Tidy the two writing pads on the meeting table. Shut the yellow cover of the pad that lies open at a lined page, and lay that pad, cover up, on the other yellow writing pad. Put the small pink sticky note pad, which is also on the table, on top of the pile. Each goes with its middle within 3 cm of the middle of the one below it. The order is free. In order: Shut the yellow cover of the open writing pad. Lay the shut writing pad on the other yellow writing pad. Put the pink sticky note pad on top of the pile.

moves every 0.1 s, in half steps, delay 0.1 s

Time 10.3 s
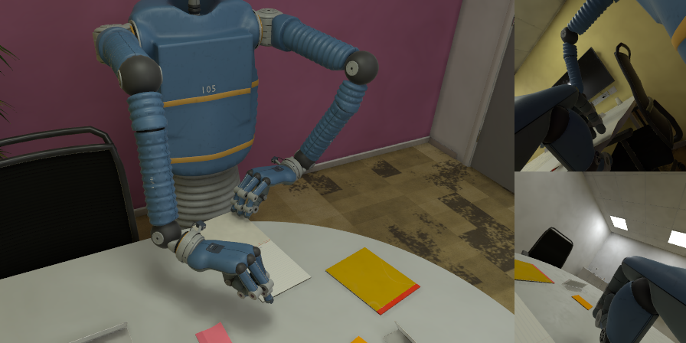C532 R514740481558576470567435465000t537570629i532577698m511570620r482565606e428617554 L497758601451571449549570551044t526460698i537391700m507390700r478389693e589638639

L448488455503498503500
L447472451507492505500
L465444457516484510500
L488418466523476515500
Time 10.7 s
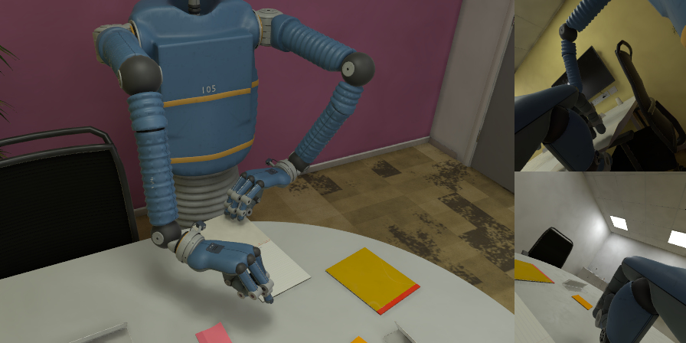C532 R514741481558576470567435465000t537570629i532577698m511570620r482565606e428617554 L489757594451571450547570554044t526460698i537391700m507390700r478389693e584636635

L510402471528472518500
L524400470529470520500
L531404462529468523500
R500496503 L534412459529468523500
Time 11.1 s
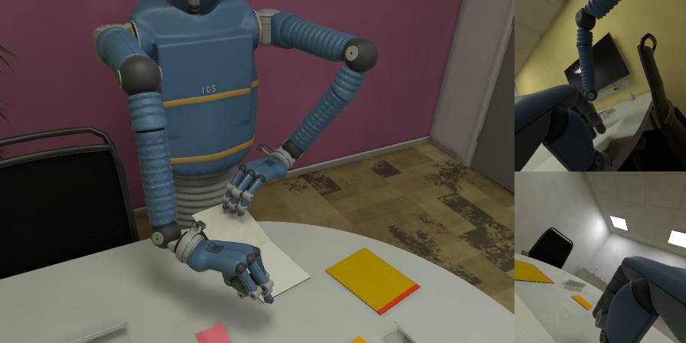C532 R514740481558576470567434465000t537570629i532577698m511570620r482565606e428617554 L491742588452575454531563571044t526460698i537391700m507390700r478389693e588620639

L539420453529468523500
L542426450528468521500
R500496503 L548434445528468521500
L548440442529468520500
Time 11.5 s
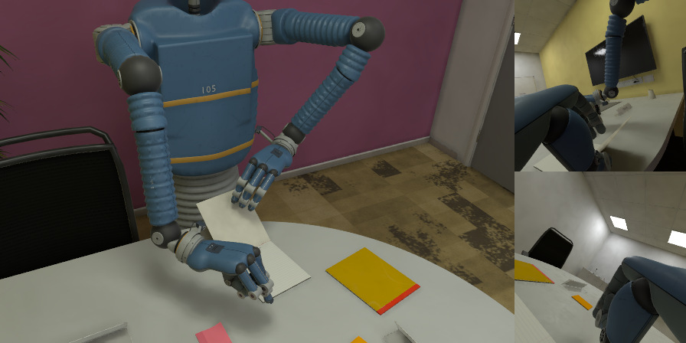C532 R514740481558576470567434465000t537570629i532577698m511570620r482565606e428617554 L497730581451577459509552585044t526460698i537391700m507390700r478389693e591606645

L553450438529468520500
L555456437529468520500
L556464436529468520500
L558470435529468520500
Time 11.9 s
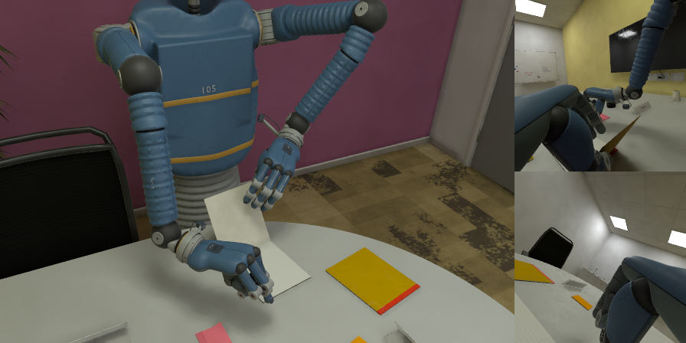C532 R514740481558576470567434465000t537570629i532577698m511570620r482565606e428617554 L507722569448578464485533593044t526460698i537390700m507390700r478389693e591594650

L558478435529468520500
L560486435528466518500t500503500i500497500m500498500r500497500
L559494436528466518500
L557502437528468518500t500503500i500497500m500497500r500497500
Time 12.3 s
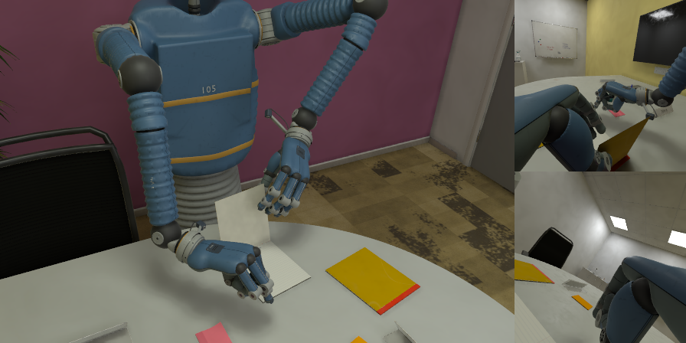C532 R514740481558576470567435465000t537570629i532577698m511570620r482565606e428617554 L516720558445577469465513593048t526462698i537388700m507388700r478387693e590588653

L554512440527470517500t500504500i500496500m500496500r500496500
L551520445524472514500r500497500
L546526452523474512500t500505500i500495500m500495500r500495500
L540532457520476509500t500503500i500498500m500497500r500498500
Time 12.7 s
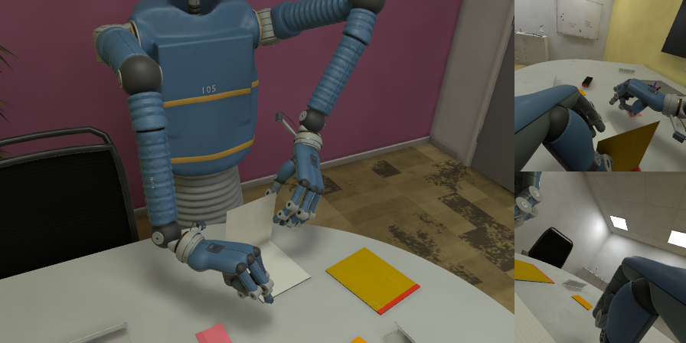C532 R514740481558576470567435465000t537570629i532577698m511570620r482565606e428617554 L523722550441576472452496588056t526466698i537384700m507384700r478383694e587586651

L538540461516480507500t500505500i500495500m500495500r500495500
L533546465511484504500t501503500i500497500m500498500r500498500
L533552471t501506500i500494500m500495500r500494500
L531554475t500503500i500498500m500498500r500497500
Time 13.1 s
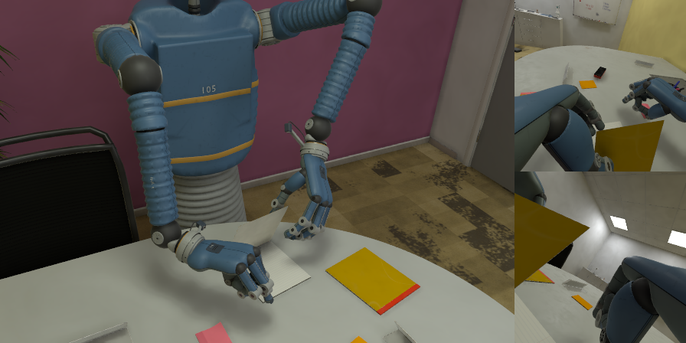C532 R514740481558576469567435465000t537570629i532577698m511570620r482565606e428617554 L529729543440575473444484581065t526471698i537379700m507380700r478379694e585590646

L529558482499498498500t500506500i500494500m500494500r500494500
L529558484t500503500i500498500m500497500r500498500
L533556496t500506500i500494500m500493500r500494500
L540548511t500502500i500499500m500499500r500498500
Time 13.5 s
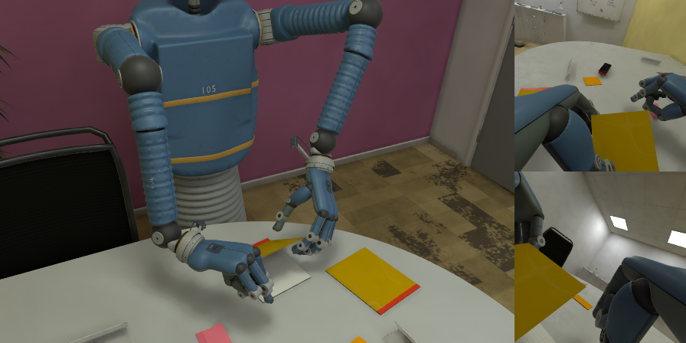C532 R514740481558576469567435465000t537570629i532577698m511570620r482565606e428617554 L534739539440575473443484581076t526476698i537374700m507374700r478374694e588600644

L558528533
R499496508 L572500550t500496500i500504500m500504500r500504500
R499496534500506500500 L571456558497500497500t500495499i500502499m500501499
R500496570500514500500 L555422564495502494500t500496500i500503499m500504499
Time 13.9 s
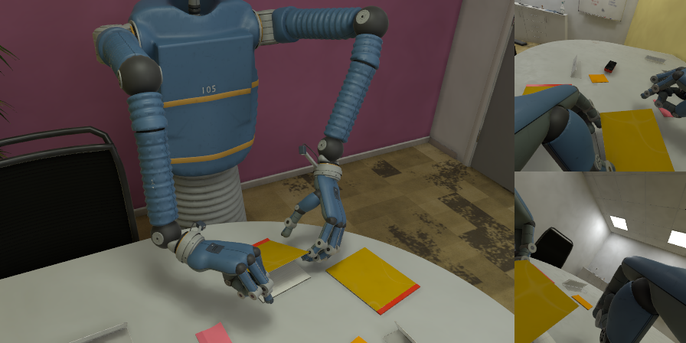C532 R514740482558576469567435465000t537570629i532577698m511570620r482565606e428616554 L545742545441576472443485581074t526475698i537375700m507374700r478374694e596603652

R501498605500520500500 L523424572486506483500t500497500i500502500m500502500r500504500
R500500629500526500500 L493446583480510472500t500492500i500505500m500503500r500506500
R499502641500526500500 L470478589475514466500t500496500m500505500
R500506645500528500500 L459498588474516465500t500497500i500505500m500505500r500505500
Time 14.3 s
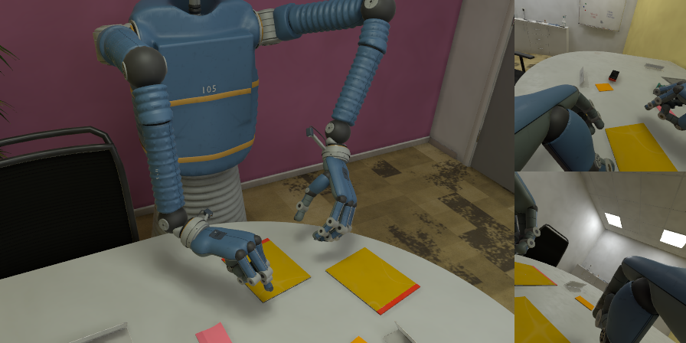C532 R514740497555575463562434457000t537571629i532577698m511570620r482565606e433610558 L549732555448579467444498583065t527469698i537379699m507377700r478379694e599593660

R500506645500528500500 L454508586472518466500t500498500i500504500m500505500r500504500
R501508644501526502500e561508533 L452514586472518466500t500497500i500504500m500505500r500505500
R500522632501524502500e561530530 L450514587472516466500t500497500i500504500m500505500r500504500
R499538612501520502500 L450514587472516466500t500497500i500504500m500505500r500505500
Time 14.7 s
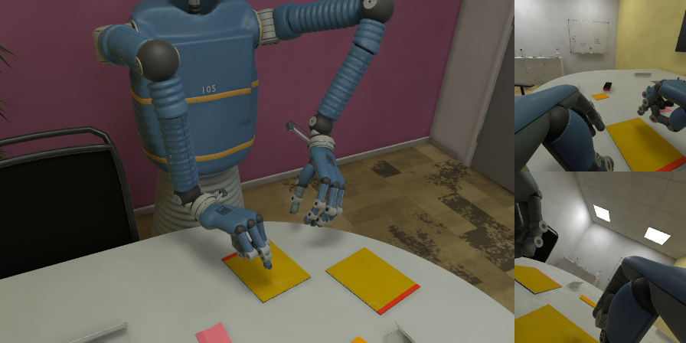C532 R514741522547575453553434447000t537571629i532577698m511570620r482565606e443610563 L543734570464582456454526585055t527466698i537385699m507385699r478385694e599597658

R498552574 L453512585473516468500t500497500i500504500m500505500r500504500
R498556538 L457514577475516469500t500496500i500504500m500505500r500505500
R499542514 L464510560481512477500i500504500m500505500r500504500
L473508543486510483500t500496500i500504500
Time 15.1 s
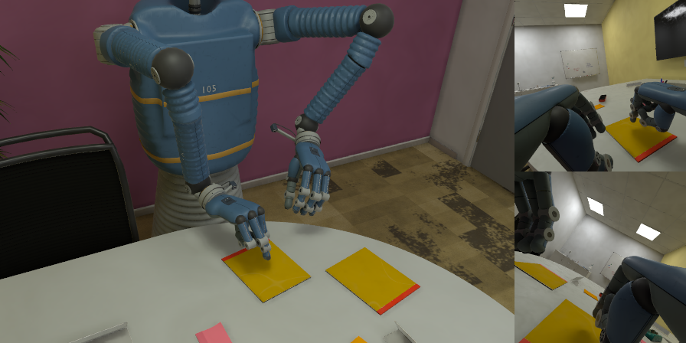C532 R514749531544575450550434444000t537571629i532577698m511570620r482565606e448619565 L538735581474581447466544583046t527463698i537389699m507391699r478391694e598608652

L482504525t500496500
Lt500496500
Li500501500m500501500
Lm499500500
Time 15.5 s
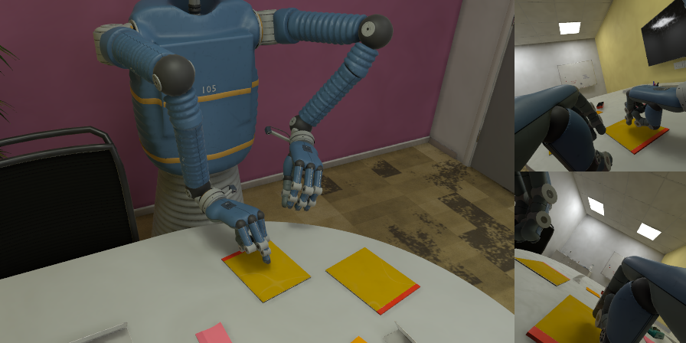C532 R514751532544575451550434444000t537571629i532577698m511570620r482565606e448620564 L535736585477579443471550582039t527458698i537393699m507393699r478392694e598612651

Lt500497500i500501500
Lt499500500m500499500
Lt499500500
Li500499500
